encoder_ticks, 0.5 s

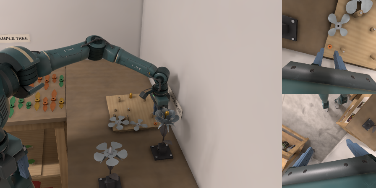R joints 127 41 -99 107 -59 97 -114, 387 -153 1241, 0 0 -100, 0 100 0, 110. L joints 94 76 -113 64 -81 73 -149, 421 613 967, 0 1 -100, -71 71 0, 32. Torso joints 484. Base. Camera 826 -404 1800, -37 75 -55, 88 48 6
3488,2513,924,3266,1374,3149,750,110,3118,2910,762,2775,1130,2881,358,32,484,0,0,2048

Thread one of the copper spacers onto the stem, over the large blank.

3488,2513,924,3266,1374,3149,750,110,3063,2896,757,2757,1153,2826,349,32,484,0,0,2048
